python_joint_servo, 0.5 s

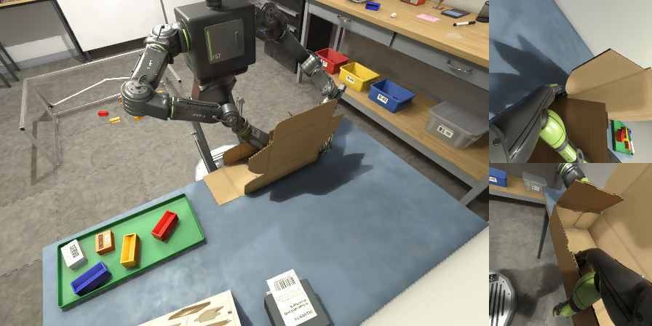R joints 83 37 -108 107 72 -37 29, 419 -38 24, -19 6 -98, 62 78 -8, 96, tips 16 -9 123, 21 106 124, 4 106 125, -12 107 122, -28 104 102. L joints 22 40 -27 97 82 -42 71, 530 127 98, 7 -99 -14, -85 -14 51, 96, tips 14 27 115, 21 -119 116, 4 -120 117, -12 -121 113, -28 -115 94. Torso joints 404. Base. Camera 1060 -405 760, -61 29 -74, 47 88 -4
right.servo_j([1.442, 0.651, -1.881, 1.863, 1.252, -0.644, 0.499])
right.gripper.move(0.096)
right.move_thumb(0.016, -0.009, 0.123)
right.move_index(0.021, 0.106, 0.124)
right.move_middle(0.004, 0.106, 0.125)
right.move_ring(-0.012, 0.107, 0.122)
right.move_little(-0.028, 0.104, 0.102)
left.servo_j([0.382, 0.697, -0.466, 1.690, 1.423, -0.737, 1.231])
left.gripper.move(0.096)
left.move_thumb(0.014, 0.027, 0.115)
left.move_index(0.021, -0.119, 0.116)
left.move_middle(0.004, -0.120, 0.117)
left.move_ring(-0.012, -0.121, 0.113)
left.move_little(-0.028, -0.115, 0.094)
torso.move(0.404)
base.move(0.000, 0.000, 0.000)

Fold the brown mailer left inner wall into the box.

right.servo_j([1.437, 0.629, -1.895, 1.834, 1.292, -0.668, 0.481])
right.move_thumb(0.016, -0.007, 0.123)
right.move_middle(0.001, 0.107, 0.126)
left.servo_j([0.306, 0.618, -0.480, 1.841, 0.789, -0.693, 1.618])
left.move_thumb(0.015, 0.021, 0.118)
left.move_index(0.021, -0.111, 0.122)
left.move_middle(0.004, -0.113, 0.122)
left.move_ring(-0.012, -0.120, 0.113)
left.move_little(-0.028, -0.108, 0.099)
